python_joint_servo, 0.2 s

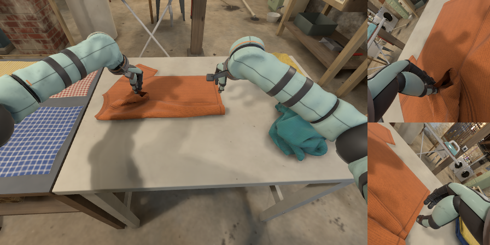R joints 75 45 -42 90 67 -95 79, 677 -155 69, 9 0 -100, 100 1 9, 26, tips 13 20 104, 18 59 105, 4 59 106. L joints 91 41 -65 57 99 -71 27, 715 137 26, -12 6 -99, -88 46 14, 0, tips 13 -34 105, 19 -43 106, 3 -43 106. Torso joints 141. Base. Head -3 35. Camera 221 -5 442, 63 -4 -78, -5 -100 1
right.servo_j([1.309, 0.790, -0.741, 1.579, 1.177, -1.654, 1.374])
right.gripper.move(0.026)
right.move_thumb(0.013, 0.020, 0.104)
right.move_index(0.018, 0.059, 0.105)
right.move_middle(0.004, 0.059, 0.106)
left.servo_j([1.594, 0.710, -1.142, 0.992, 1.724, -1.239, 0.477])
left.gripper.move(0.000)
left.move_thumb(0.013, -0.034, 0.105)
left.move_index(0.019, -0.043, 0.106)
left.move_middle(0.003, -0.043, 0.106)
torso.move(0.141)
base.move(0.000, 0.000, 0.000)
head.move(-0.052, 0.618)

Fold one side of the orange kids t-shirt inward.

right.move_middle(0.003, 0.059, 0.105)
left.servo_j([1.587, 0.719, -1.139, 1.009, 1.709, -1.217, 0.478])
left.move_thumb(0.014, -0.046, 0.101)
left.move_index(0.017, -0.036, 0.103)
left.move_middle(0.004, -0.040, 0.104)
